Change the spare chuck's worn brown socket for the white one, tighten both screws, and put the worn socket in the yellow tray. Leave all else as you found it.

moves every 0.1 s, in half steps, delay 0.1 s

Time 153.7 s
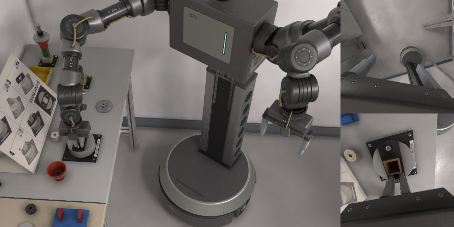C549 R407838502500600500600500494014e412736555 L579740434500600500420500560110e626660478

R497500500
R497500513
L501498504
hold
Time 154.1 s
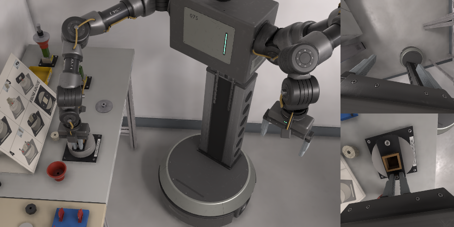C549 R407838500500600500600500494013e413736553 L580740434500600500420500560110e626660478

R498500501 L499500498
hold
R500492500
R500476500
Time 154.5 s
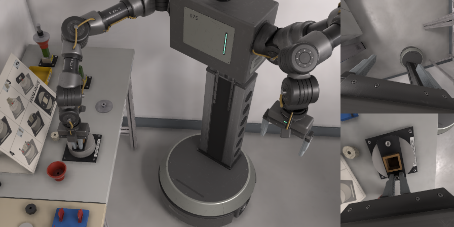C549 R407838501500600500600500494013e413736554 L580740433500600500420500560110e626660478

R500468513500500500540
R503472531500500500540e480468529
R503486547500500500540
R504500551500500500540
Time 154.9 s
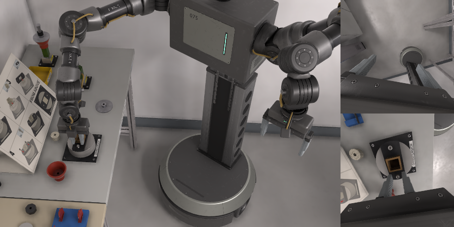C549 R407833504500600500600500494032e411733556 L580740434500600500420500560110e626660478

R502516543502502499528
R499530524
R499536508
R500534500
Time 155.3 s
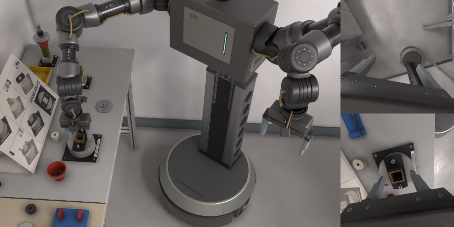C549 R407836511500600500600500493068e407732562 L579740434500600500420500560110e626660478

R502524499
R500512500 L501500502
R501506502
hold
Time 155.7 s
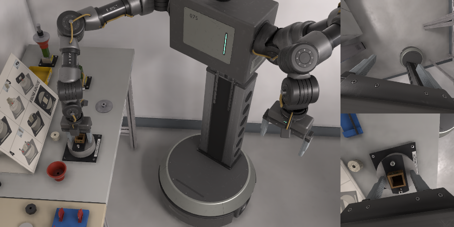C549 R407840511500600500600500493068e408736561 L580740434500600500420500560110e626660478

hold
hold
R500500500500500500460
R500500500500500500460
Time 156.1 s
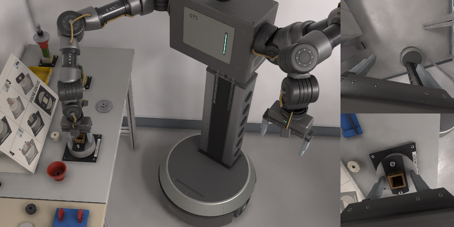C549 R408840511500600500600500493068e408736561 L580740434500600500420500560110e626660478

R498500501500500500460
R500500500500500500460
R500500500500498500490
R500500500500500500490
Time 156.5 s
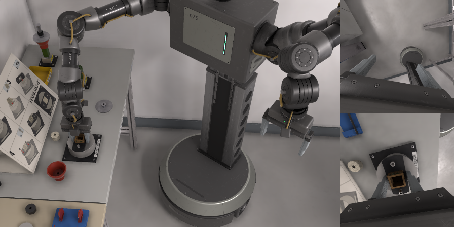C549 R407840511500600500600500493048e408736561 L580740434500600500420500560110e626660478

R500500500500500500490
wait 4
R500490500
R500482500
R500480500
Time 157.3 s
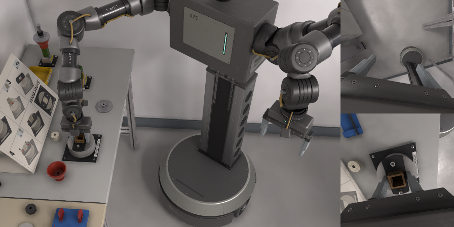C549 R407840511500600500600500494048e408736561 L579740434500600500420500560110e626660478

R501486502
R501490502
R500492500
hold
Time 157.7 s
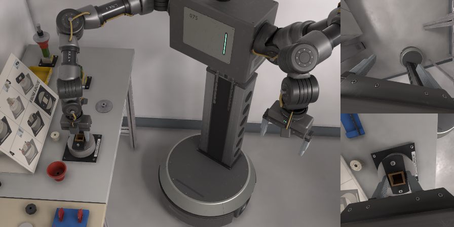C549 R408838511500600500600500494048e407734562 L580740434500600500420500560110e626660478

hold
hold
R501486502
R501476502
R500466500
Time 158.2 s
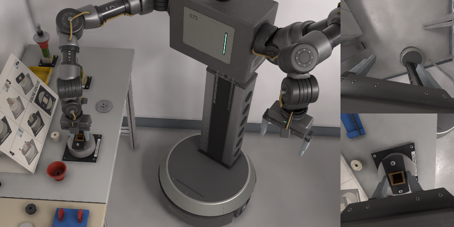C549 R407837511500600500600500494048e407734562 L579740434500600500420500560110e626660478

R500464500
R500464500
R501464502
R502470514
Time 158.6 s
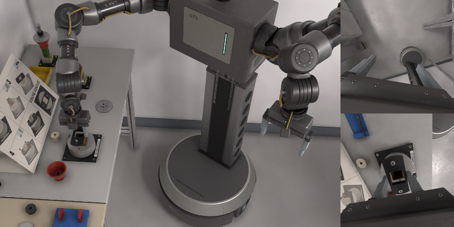C549 R407830511500600500600500494048e407730563 L579740434500600500420500560110e626660478

R502474530
R500482565
R501490595
R500496619
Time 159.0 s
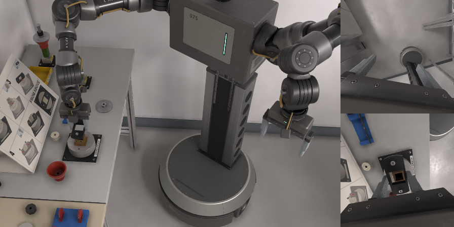C549 R408826518500600500600500494048e404726569 L580740433500600500420500560110e626660478

R501502624
R502520615e476508596
R502544597
R503574560e492556546 Le498500501
